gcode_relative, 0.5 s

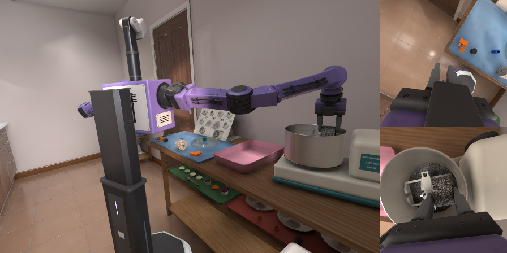R 294 -822 248, 29 -4 -96, -13 -99 0, 48. L 427 460 294, 34 0 -94, 0 -100 0, 20. Base. Camera -638 -767 463, 81 54 -22, 54 -84 -7

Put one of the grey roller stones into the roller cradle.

T1 G91 G1 X1.7 Y0.7 Z-44.3 A-0.2 B0.6 C0.5 S37.7
